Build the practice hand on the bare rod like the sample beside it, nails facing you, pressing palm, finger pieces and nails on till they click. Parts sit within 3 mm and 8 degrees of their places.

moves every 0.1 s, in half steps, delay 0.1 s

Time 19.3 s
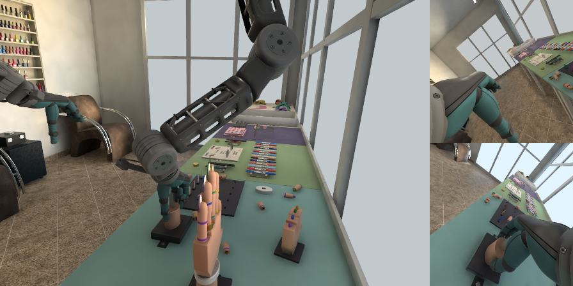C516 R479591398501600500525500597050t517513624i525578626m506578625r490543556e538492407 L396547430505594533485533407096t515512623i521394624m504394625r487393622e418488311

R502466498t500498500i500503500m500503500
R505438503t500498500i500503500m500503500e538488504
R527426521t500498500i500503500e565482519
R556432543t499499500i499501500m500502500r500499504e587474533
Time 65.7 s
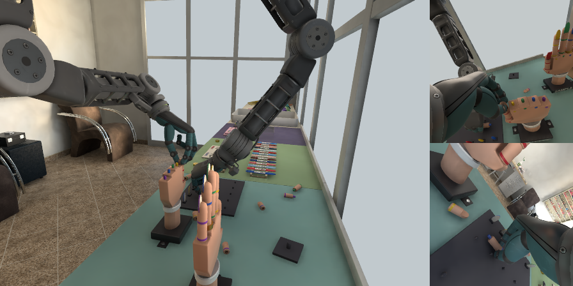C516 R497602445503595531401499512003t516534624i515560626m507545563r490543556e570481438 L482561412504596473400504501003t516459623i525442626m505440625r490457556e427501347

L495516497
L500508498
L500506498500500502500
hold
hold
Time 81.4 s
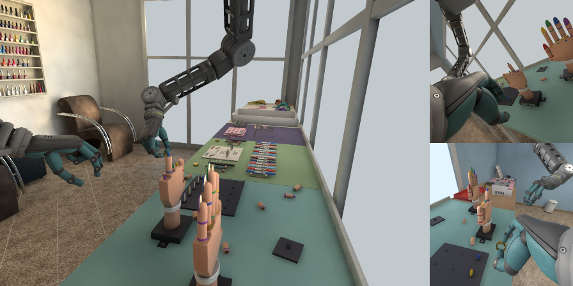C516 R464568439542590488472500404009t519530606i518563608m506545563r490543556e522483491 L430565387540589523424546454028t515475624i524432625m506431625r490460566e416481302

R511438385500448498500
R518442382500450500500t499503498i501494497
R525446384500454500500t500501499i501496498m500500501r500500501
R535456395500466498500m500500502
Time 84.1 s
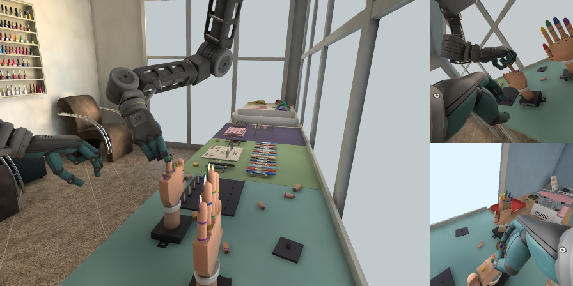C516 R477555394542590514529501404009t518530606i518563608m506545566r490542558e503493476 L430565387540589523424546454028t515475624i524432625m506431625r490460566e416481302

R500530502
R500534500
R500532500
R500526500500500502500
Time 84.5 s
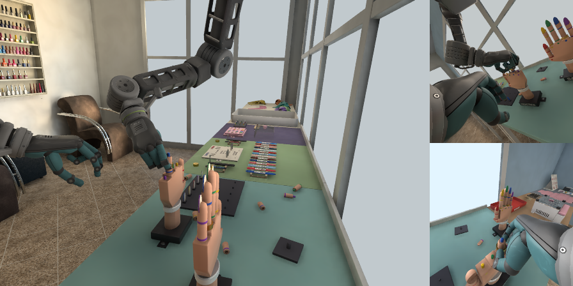C516 R477561394542590514529501404009t518530606i518563608m506545566r490542558e503493474 L430565387540589523424546454028t515475624i524432625m506431625r490460566e416481302

R500518500
R500510500
Rt500501500r500500501
Rt500502500i501495498
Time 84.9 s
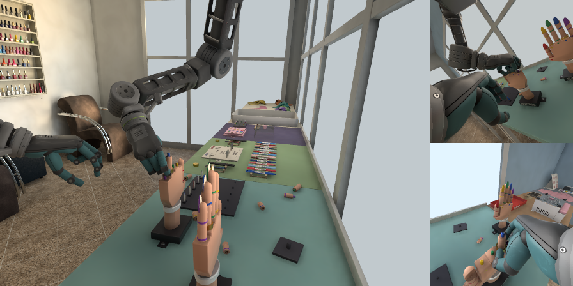C516 R477564394542590514529502404009t519530606i518563608m506545566r490542558e503494473 L430565387540589523424546454028t515475624i524432625m506431625r490460566e416481302

Rt499503499i501494497m500500499r500501499
Rt499502499i500495498
R504502501t499501500i500498500r500500499
Rt500499500i500501500m500500501r500499501
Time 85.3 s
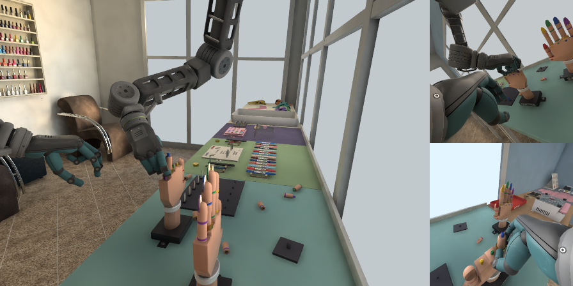C516 R477564394541590514529502404009t520530606i518563608m506545565r490543557e503494473 L430565387540589523424546454028t515475624i524432625m506431625r490460566e416481302

R504500499t500496501i500503500m500500501
Rt500494500i500505499
R502498502t498490501i499509499m500499504r500499504
R500492502t497490502i499507500m500499505r500499505
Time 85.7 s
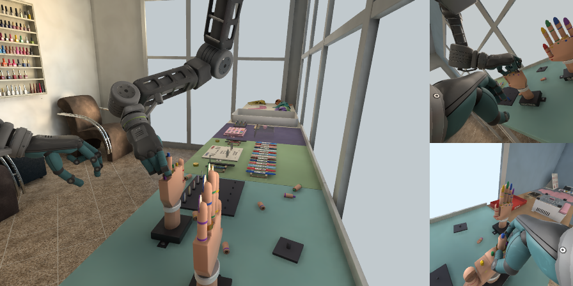C516 R477564394541590514529502404015t520526606i518567608m506545566r490542558e503494473 L430565387540589523424546454028t515475624i524432625m506431625r490460566e416481302

R500470500t497495500i499504500m500500506r500499505
R500448500t499501499m500500505r500499504
R498440500
R498446500t500502500r500500502
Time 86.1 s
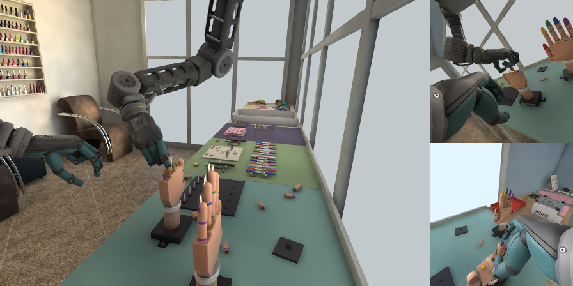C516 R477556395541590514529502404023t517520606i517573608m506544573r490540564e503493475 L430565387540589523424546454028t515475624i524432625m506431625r490460566e416481302

R500468500m500500501
hold
hold
hold
Rt500500501i500501502
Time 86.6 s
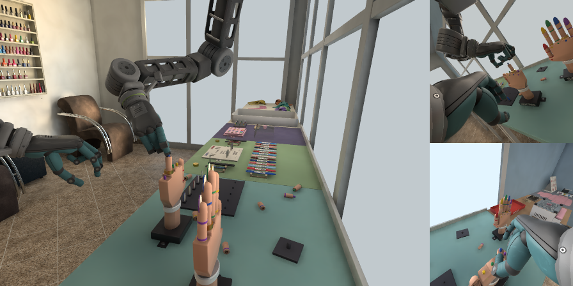C516 R477550395542590514529502404022t517521607i517573608m506544574r490540566e503492477 L430565387540589523424546454028t515475624i524432625m506431625r490460566e416481302

Rt501495508i499507510
Rt501484516i498520517
Rt502473516i499526514
Rt498472508i500521506
Rt498483501i501512499
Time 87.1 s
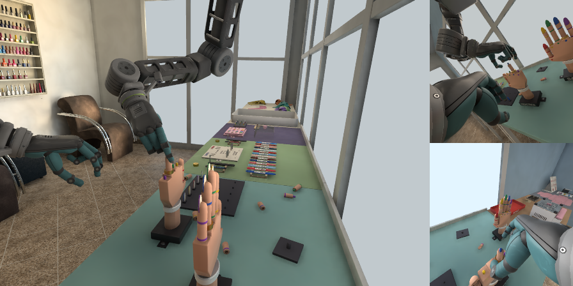C516 R477550395542590514529502404047t518506623i514593625m506544574r490540566e503492477 L430565387540589523424546454028t515475624i524432625m506431625r490460566e416481302

Rt497492498
hold
hold
hold
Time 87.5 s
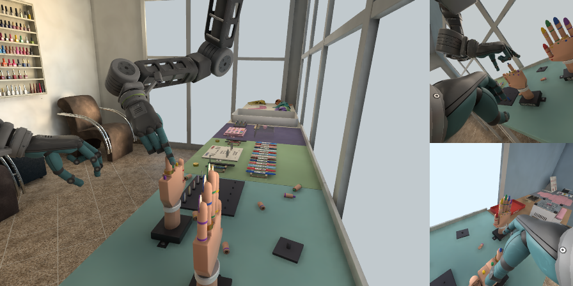C516 R477550395542590514529502404069t515488623i515602625m506544574r490540566e503492477 L430565387540589523424546454028t515475624i524432625m506431625r490460566e416481302

R526504517496500501500t500510501i500495500
R559508537495502505500t500517501i500489500
R591516555490506512500t500516501
R607524562484508520500t500513500
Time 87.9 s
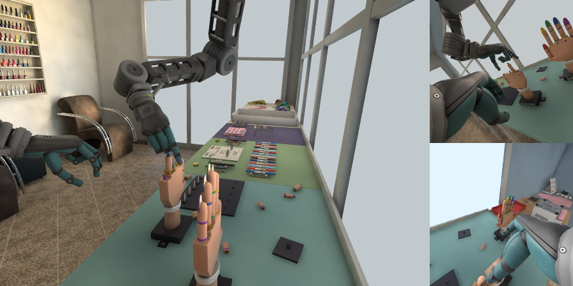C516 R483551398540591512528500404057t515497624i515595627m506544574r490540566e510490482 L430565387540589523424546454028t515475624i524432625m506431625r490460566e416481302

R618530565486504521500t500514500i500492499e635430562
R620532565494500522500t500514500i500488500
R615536562500494518500t500512500i500487500
R617538559505488513500t500510500i500488500
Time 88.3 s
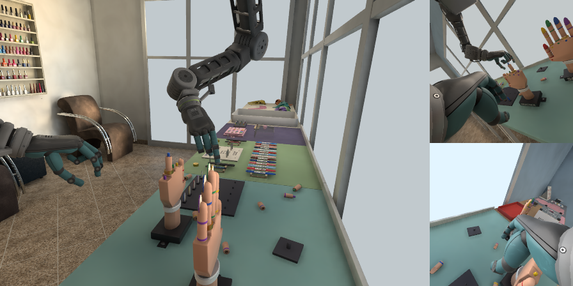C516 R507558412526597503525496403034t515514624i515584625m506544574r490540566e538476494 L430565387540589523424546454028t515475624i524432625m506431625r490460566e416481302

R615542560508480509500t500504500i500492500
R613544562511474504500i500496500m500500499
R611546563510468498500t500501500i499496500m500500501
R609548563509462494500t500503500i499496500m500500501
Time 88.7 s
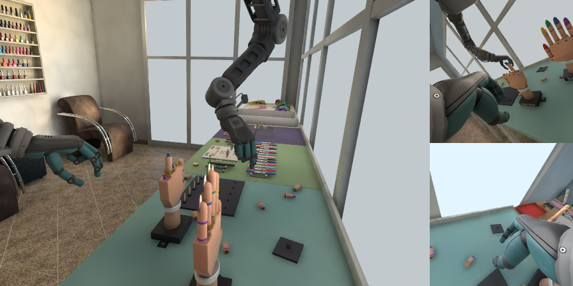C516 R532567426517598511539503408020t515522624i515572625m506544574r490540566e554464496 L430565387540589523424546454028t515475624i524432625m506431625r490460566e416481302

R605550564506460491500t500502500i500497500m500500501
R603552564504460489500t500508499i501492499m500500498r500500499
R600558567502462489500t500502500i500497500m500500499r500499500
R596562568500468490500t501506499i501493499m500500498r500500499
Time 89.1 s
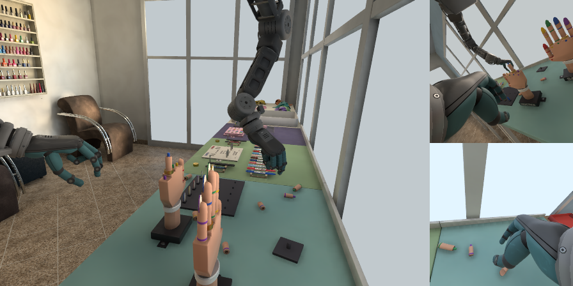C516 R555578440518596521564504423015t515525624i515568625m506544574r490540566e556463496 L430565387540589523424546454028t515475624i524432625m506431625r490460566e416481302

R586568570498482492500t500498500i500503500m500500501r500500501e485520495
R575570568
R551564557
R532550538
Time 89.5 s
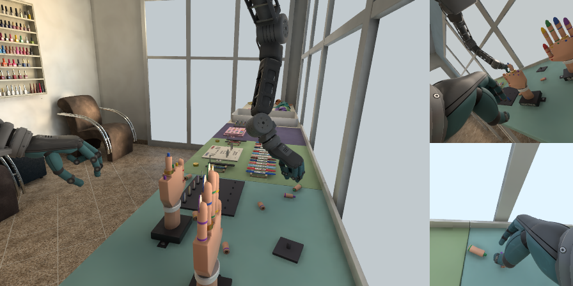C516 R574593456520595523575500434012t515527624i516566625m507543574r490540566e554467494 L430565387540589523424546454028t515475624i524432625m506431625r490460566e416481302

R512528518
R503510505
hold
hold
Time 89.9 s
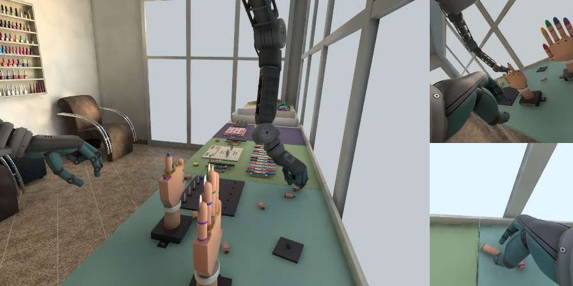C516 R579600461520595523575500434014t515526624i516568625m507543574r490540566e552471492 L430565387540589523424546454028t515475624i524432625m506431625r490460566e416481302

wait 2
R513502516
R527506531
R527516533
R519524523500502502500t500504500i499497500
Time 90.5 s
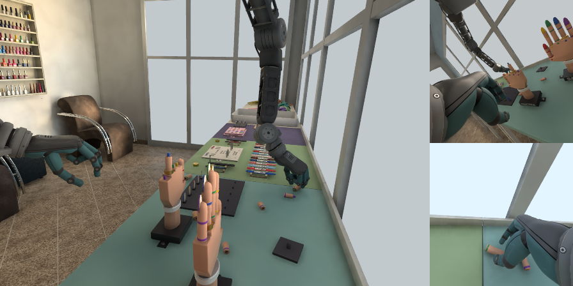C516 R582600464520595523575500434014t515526624i516568625m507543574r490540566e552471492 L430565387540589523424546454028t515475624i524432625m506431625r490460566e416481302

R508520511
R505508503i500497500
Rt500503500i500496500
Rt500503500i500496500
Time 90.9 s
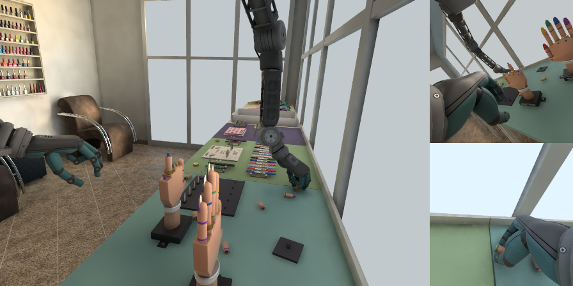C516 R584604467520595523574501433010t515529624i515565625m507543574r490540566e551473491 L430565387540589523424546454028t515475624i524432625m506431625r490460566e416481302

Ri500496500
Rt500503500i501496500
R500496500t500499500i500499500 L505498503
R493472497501504506500t501504499i501495499m500500499r500500499 L524490516499500496500t501494499i500503499m500503499
